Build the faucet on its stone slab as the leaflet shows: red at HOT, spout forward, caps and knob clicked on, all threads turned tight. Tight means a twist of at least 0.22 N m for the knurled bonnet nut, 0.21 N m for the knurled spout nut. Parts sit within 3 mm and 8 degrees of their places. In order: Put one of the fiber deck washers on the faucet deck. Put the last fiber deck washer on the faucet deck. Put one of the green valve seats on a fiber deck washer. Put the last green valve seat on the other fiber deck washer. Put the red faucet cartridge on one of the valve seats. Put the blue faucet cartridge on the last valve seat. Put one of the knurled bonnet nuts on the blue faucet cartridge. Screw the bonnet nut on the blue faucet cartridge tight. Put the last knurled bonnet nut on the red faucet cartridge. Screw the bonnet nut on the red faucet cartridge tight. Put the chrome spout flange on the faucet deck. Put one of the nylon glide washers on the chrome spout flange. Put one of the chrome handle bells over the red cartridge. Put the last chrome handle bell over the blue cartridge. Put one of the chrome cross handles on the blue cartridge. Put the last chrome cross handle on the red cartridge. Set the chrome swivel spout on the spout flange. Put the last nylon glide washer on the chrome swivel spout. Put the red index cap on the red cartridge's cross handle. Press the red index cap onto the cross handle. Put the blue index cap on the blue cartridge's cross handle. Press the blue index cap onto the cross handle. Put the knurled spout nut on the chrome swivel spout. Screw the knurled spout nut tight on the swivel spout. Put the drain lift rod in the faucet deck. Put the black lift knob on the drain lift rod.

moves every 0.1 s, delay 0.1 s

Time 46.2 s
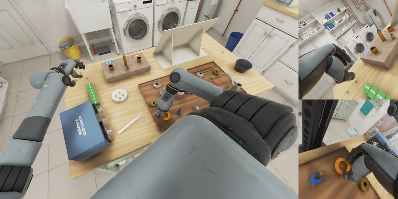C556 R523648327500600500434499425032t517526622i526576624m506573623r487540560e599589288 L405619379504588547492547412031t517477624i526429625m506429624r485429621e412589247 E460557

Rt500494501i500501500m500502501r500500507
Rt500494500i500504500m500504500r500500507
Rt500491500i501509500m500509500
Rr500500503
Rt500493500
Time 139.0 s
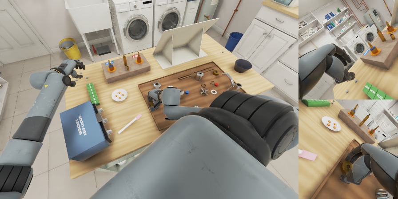C556 R508651343500600500452500588044t517516624i526577625m506577625r487540567e602585288 L405619379504588547492547412031t517477624i526429625m506429624r485429621e412589247 E460557

Rt500504500i500495500m500495500
Rt500504500i500496500m500495500
Ri500497499m500497499
Rt501517496i499492498m500493497r500500498
Rt502528492i499487497m500488495r500500497
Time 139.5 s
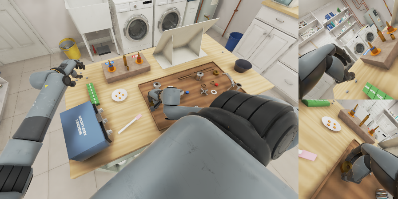C556 R508651343500600500453501588036t517520624i526572624m506572624r487540567e602585288 L405619379504588547492547412031t517477624i526429625m506429624r485429621e412589247 E460557

Rt503532490i499485497m500486495
Rt503531490i499484496m500485495r500500497
Rt503529491r500500497
Rt503527492i499485497m500486496r500500497
Rt502524493i499487497m500488496r500500497
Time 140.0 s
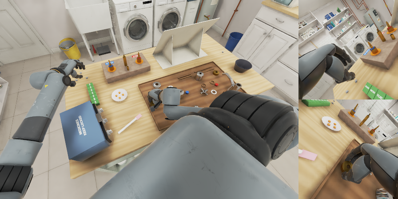C556 R508651343500600500452501588033t517522623i526572624m506572624r487540562e602585288 L405619379504588547492547412031t517477624i526429625m506429624r485429621e412589247 E460557

R500498500t502520495i499489498m500490497r500500497
R500490500t502518496i499491498m500491498
R498482502t502516496i499492498m500492498r500501498
R487477512501497500500t501514497m500493498r500501498
R475476523500495500500t501513497i499493498
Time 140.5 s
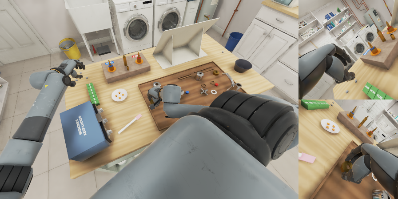C556 R508646344500600500452500588034t517522623i526572625m506572625r487541558e602583289 L405619379504588547492547412031t517477624i526429625m506429624r485429621e412589247 E460557

R466479531500494500500t501515497i499492499m500492498r500501499
R462483534500494500500t502518496i499491498m500491497r500502499
R461484535500493500500t502521495i499489498m500490497
R461484535500493501500
R461484535500493501500t502520495i499490498
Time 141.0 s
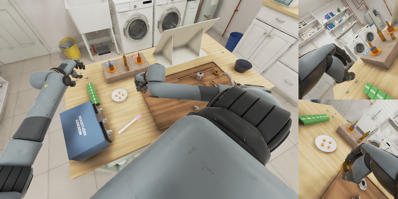C556 R489636362501600500442501581034t517522623i526572625m506572624r486543556e590586309 L405619379504588547492547412031t517477624i526429625m506429624r485429621e412589247 E460557

R462484535500493500500
R462484535501494500500
R461485535501494501500t502519496m500491497
R461485535500493501500
R462485535500493501500
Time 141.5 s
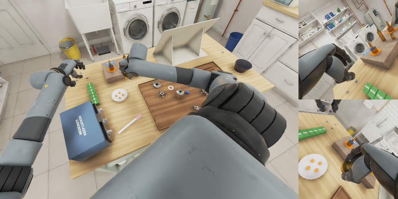C556 R465627383501600499431501572034t517522623i526572625m506572624r486543556e565587330 L405619379504588547492547412031t517477624i526429625m506429624r485429621e412589247 E460557

R462484535501493501500
R461485535501494501500
R461485535501494501500t501518496i499491498
R462487535501493501500
R466494530501494501500
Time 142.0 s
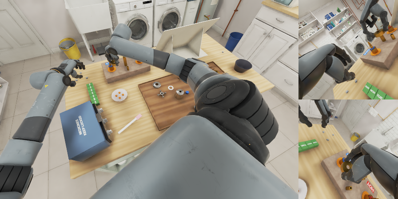C556 R446620401500600499423501564034t517522623i526572625m506572624r486543556e544582338 L405619379504588547492547412031t517477624i526429625m506429624r485429621e412589247 E460557

R472503524501496500500
R485514514501498500500
R496520505
R501516500
hold
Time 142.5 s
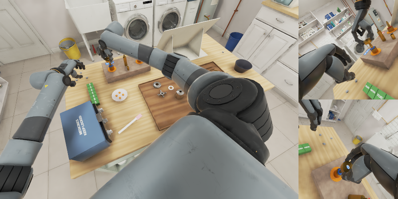C556 R437625409500600500420500560034t517522623i526572625m506572624r486543556e527578340 L405619379504588547492547412031t517477624i526429625m506429624r485429621e412589247 E460557

R501500500
hold
hold
Re502499502 L500499500e498501500
Re503502503 Le497505500
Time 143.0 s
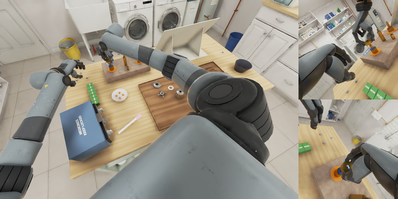C556 R437625410500600500420500560034t517522623i526572625m506572624r486543556e527578340 L405619379504588547492547412031t517477624i526429625m506429624r485429621e412589247 E460557

Re502507503 Le497510500
Re501510503 Le497512500
Re501511503 Le496513500
Re501511503 Le496513500
Re501510502 Le497511501
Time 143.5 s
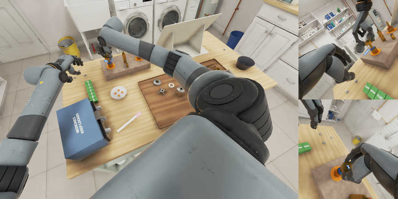C556 R437618410500600500420500560034t517522623i526572625m506572624r486543556e528575341 L405612379504588547492547412031t517477624i526429625m506429624r485429621e410586247 E460557

R500499499e500507502 L500500500e498508501
Le499504501
hold
hold
hold
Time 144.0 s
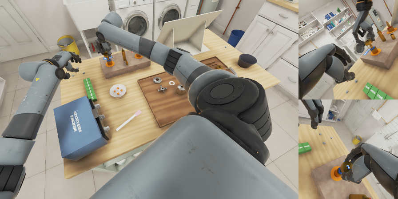C556 R437614410500600500420500560034t517522623i526572625m506572624r486543556e528574342 L405608379504588547492547412031t517477624i526429625m506429624r485429621e409586247 E460557

R500501500
R501505501498500501500
R501509502496500501500
R501511502
R500509501
R500505500
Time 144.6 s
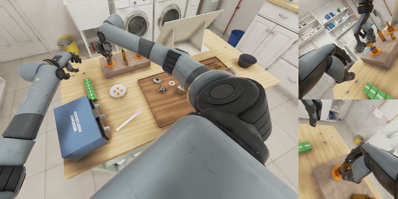C556 R437617410499600497420501560034t517522623i526572625m506572624r486543556e527575342 L405608379504588547492547412031t517477624i526429625m506429624r485429621e409586247 E460557

hold
hold
R501501500497494503500m500492498
R502503501495489505500
R502503502494488505500
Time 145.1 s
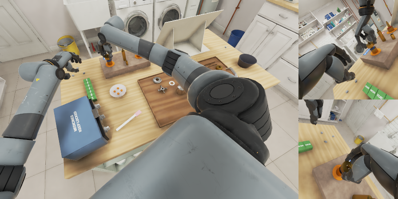C556 R437619410498600495418501557034t517522623i526572625m506572624r486543556e527575342 L405608379504588547492547412031t517477624i526429625m506429624r485429621e409586247 E460557

R501502501495490505500
R500502500497494503500t502517496
R500502499499499501500
R500501499500505500500
R500501499499509499500
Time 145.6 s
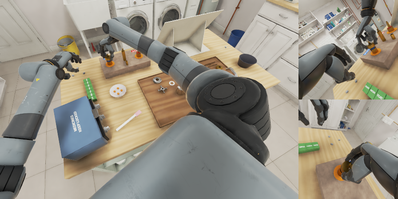C556 R437621410492599487411499546034t517522623i526572625m506572625r486543556e524574342 L405608379504588547492547412031t517477624i526429625m506429624r485429621e409586247 E460557

R500501499499511499500
R499501499499511499500
R499500499499511499500
R499499499499510499500
R499500498500509499500
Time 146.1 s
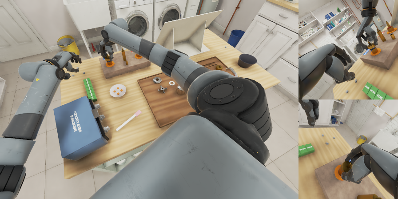C556 R437621410491599487422502563034t517522623i526572625m506572625r486543556e527576341 L405608379504588547492547412031t517477624i526429625m506429624r485429621e409586247 E460557

R499500498500508499500
R499500499503502498500
R500501500505496496500
R500501500506491496500
R500501500506490496500
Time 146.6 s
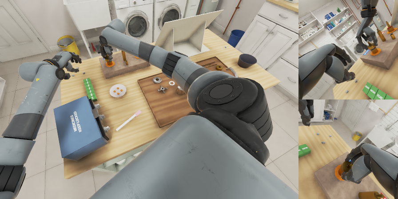C556 R437622410495599491426502567034t517522623i526572625m506572625r486543556e527577341 L405608379504588547492547412031t517477624i526429625m506429624r485429621e409586247 E460557

R500501500504493497500
R500500500502498499500
hold
hold
R500504499
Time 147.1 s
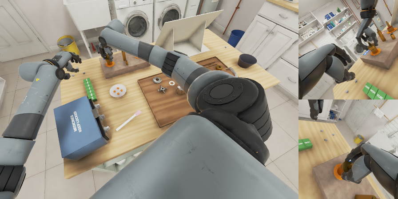C556 R437622410499600497420501560034t517522623i526572625m506572625r486543556e526576341 L405608379504588547492547412031t517477624i526429625m506429624r485429621e409586247 E460557

R500508499
R500507500
R500502500
Rt501519496
L500500500
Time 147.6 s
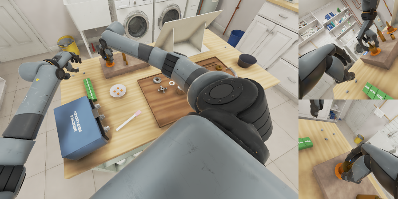C556 R437624410499600497420501560034t517521623i526571624m506571625r486543556e526577341 L405608379504588547492547412031t517477624i526429625m506429624r485429621e409586247 E460557

hold
R500501500500502500500
R500501501500505500500
R500501501500514500500
R500501501499524499500
R500501501499533498500
